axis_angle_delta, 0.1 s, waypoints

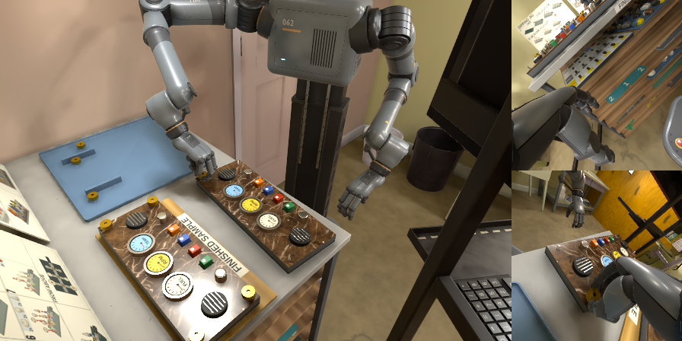R 491 -170 928, 0 -2 -100, 6 100 -2, 16, tips 16 30 123, 25 66 124, 6 61 123, -13 42 57. L 251 251 783, 0 0 -100, -87 50 0, 80, tips 17 2 123, 28 -94 124, 6 -95 125, -17 -96 121. Base. Camera 1131 314 1533, -72 -35 -60, -44 90 1

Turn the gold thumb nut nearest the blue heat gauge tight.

right position: -0.2 0.3 0.0; rotation: 0.07 -0.02 -1.00 10.9; gripper: 0.2; thumb: 0.5 2.7 -1.0; index: -0.1 -1.4 -0.4; middle: 0.0 -1.1 -0.5; ring: 0.0 0.0 0.0
left position: 0.0 0.0 0.0; gripper: 8.0; thumb: 0.0 0.0 0.0; index: 0.0 0.0 0.0; middle: 0.0 0.1 0.0; ring: 0.0 0.0 0.0
